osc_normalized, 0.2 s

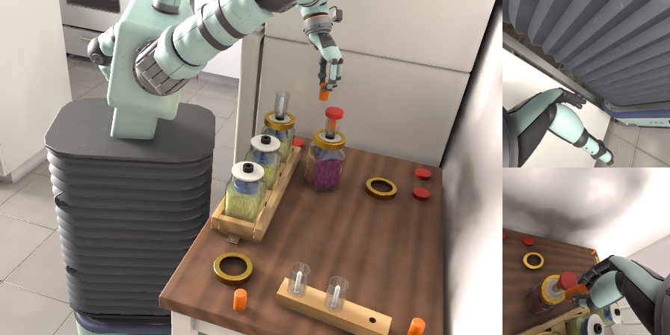R 442 -176 1071, 1 0 -100, 33 -94 0, 15, tips 12 23 105, 18 50 105, 3 50 105. L 53 285 513, 0 0 -100, -65 76 0, 81, tips 13 10 103, 18 -89 104, 3 -89 105. Base. Camera 183 -1212 1521, 9 83 -55, 100 -5 8

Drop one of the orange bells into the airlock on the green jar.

[-0.276, 0.136, 0.008, -0.009, -0.006, -0.080, 1.00, 0.000, 0.000, 0.000, 0.000, 0.000, 0.000, 0.000, 0.000, 0.000, 0.000, 0.000, 0.000, 0.000, 0.000, 0.000, -1.00, 0.000, 0.000, 0.000, 0.000, 0.000, 0.000, 0.000, 0.000, 0.000, 0.000, 0.000, 0.000]
